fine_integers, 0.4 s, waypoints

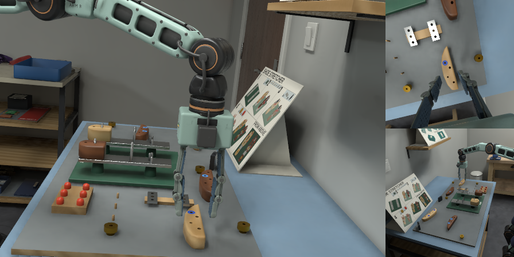R 642 -350 877, 1 0 -100, 100 0 1, 51. Base. Camera 535 -1138 1229, 10 96 -25, 99 -8 10
64169,-34991,87691,22159,22129,47,5140,0,0,0

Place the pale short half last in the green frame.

64020,-35151,85090,22161,22129,45,4642,2,13,1
